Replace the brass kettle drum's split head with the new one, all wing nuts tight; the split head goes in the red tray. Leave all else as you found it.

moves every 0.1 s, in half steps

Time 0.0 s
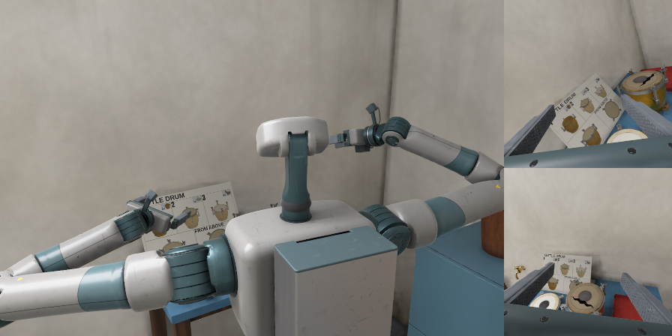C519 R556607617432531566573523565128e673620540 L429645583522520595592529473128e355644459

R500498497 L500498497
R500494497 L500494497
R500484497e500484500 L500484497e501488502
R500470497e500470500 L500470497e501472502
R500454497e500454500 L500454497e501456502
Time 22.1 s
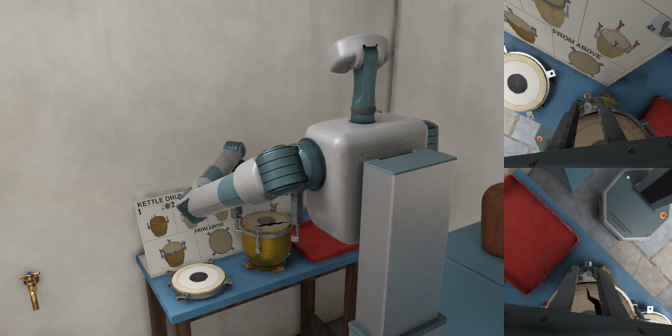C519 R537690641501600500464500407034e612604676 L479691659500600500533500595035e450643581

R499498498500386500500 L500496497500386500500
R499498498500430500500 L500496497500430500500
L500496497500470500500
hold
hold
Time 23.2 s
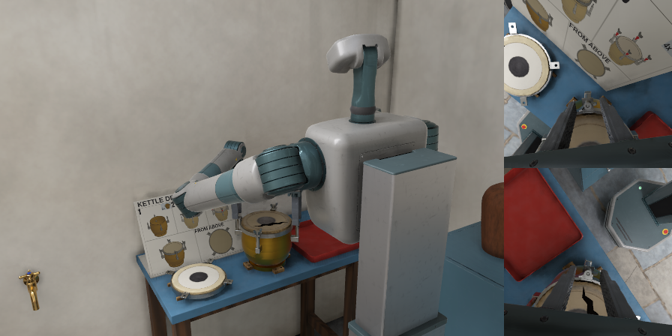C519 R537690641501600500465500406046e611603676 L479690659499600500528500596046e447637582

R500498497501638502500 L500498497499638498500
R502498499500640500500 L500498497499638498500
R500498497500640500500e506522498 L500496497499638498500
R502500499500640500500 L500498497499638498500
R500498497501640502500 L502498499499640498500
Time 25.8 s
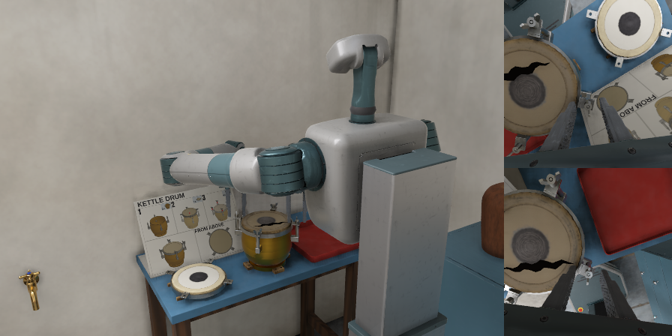C519 R537690641500600500600500498046e616630670 L479690659500600500400500493046e439614585

R502498499501486502460 L500498497500484500460
R502498499501466502460 L500498497500462500460
R500498497500432500460 L500498497500426500472
R499498498500404500500 L502498499500394500500
R499498498500384500500 L502498499500372500500
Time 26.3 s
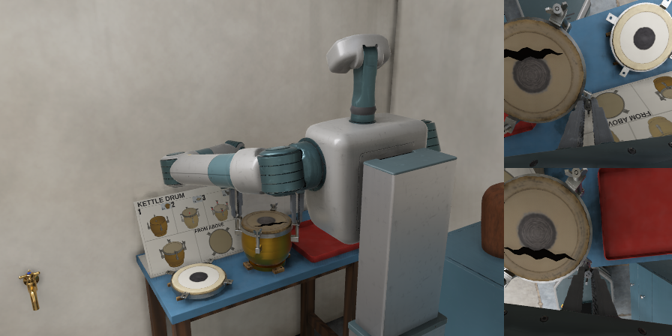C519 R537690642500600500595500531014e616628671 L479690659500600500409500458014e439615584

R499498498500376500500 L502498499500364500500
R499498498500374500500e499466511 L502498499500360500500
R500498497500374500500 L500498497501360502500e507524499
R500498497498374501500 L500498497501360502500
R500498497498374501500 L500498497501362502500
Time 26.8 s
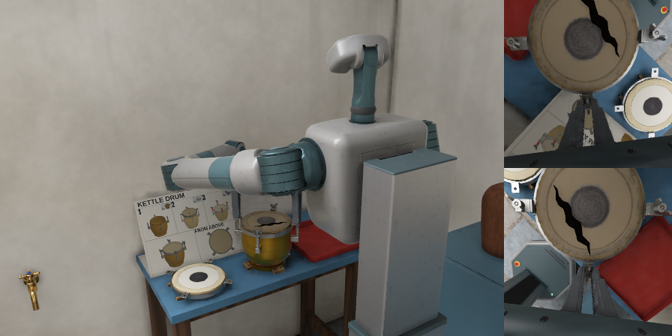C519 R537690641500600500532500595014e615621673 L479690659500600500489500401014e439619584

R500498497500374500500 L500498497502362499500
R502498499500374500500 L500498497502362499500
R500498500500374500500e495470507 L500498497502360499500
R500498500500374500500 L500498497500360500500
R500498500500374500500 L500498497500360500500
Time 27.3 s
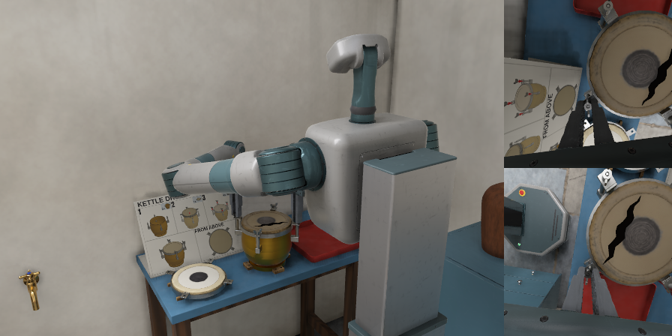C519 R537690641500600500442500582014e615615674 L479690659500600500580500440014e440623583

R500498500500374500500 L500498497500362500500
R500498500500374500500 L502498496500362500500e514532502
R500498500500374500500 L502498496500362500500
R500498500501374502500e492474503 L503498498500362500500
R500498500501374502500 L503498498500362500500
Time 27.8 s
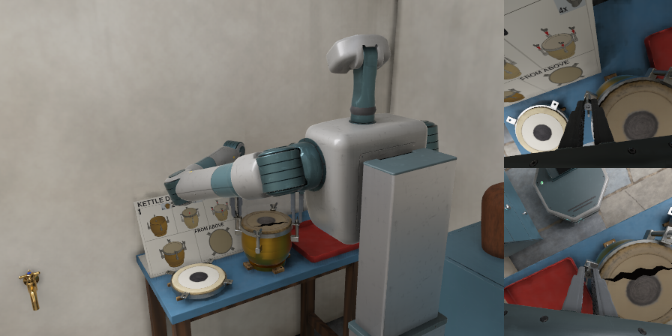C519 R537690641500600499400500501014e614610675 L479690659500600500592500538014e442630582

R499498498501372502500 L503498498500360500500
R499498498501372502500 L503498498500360500500
R499498498501374502500 L503498498500362500500
R499498498500382500500 L503498498500370500500
R499498498500416500500e491480502 L503498498500408500500
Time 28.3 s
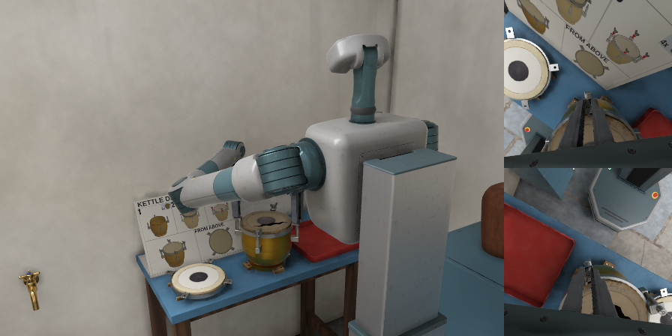C519 R537690641500600500439500420014e613605676 L479690659500600500515500599014e445636582

L503498498500450500500
R499498498501484502500
hold
hold
hold
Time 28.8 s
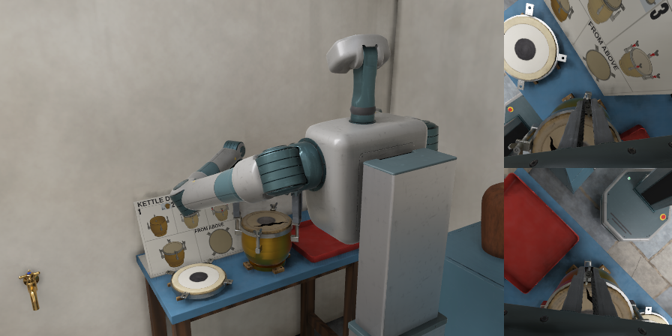C519 R537690641500600500457500410014e612603676 L479690659500600500493500600014e446637582

R499498498500526500532 L503498498500526500532e492478506
R499498498500554500500 L503498498500556500500
R499498498500592500500 L502498499500592500500
R502498499500616500500 L502496499499616498500
R502498499500632500500 L499496498499632498500
